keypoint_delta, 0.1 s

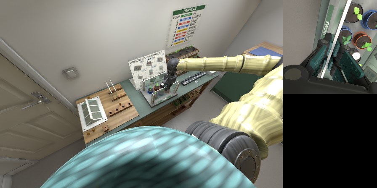R 215 637 544, 1 100 -1, -48 1 88, 4. Base. Head -25 53. Camera 1667, 0 80 60, 100 0 0

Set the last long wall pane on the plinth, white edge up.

R499520499499501506503501498 B500500500 E501500
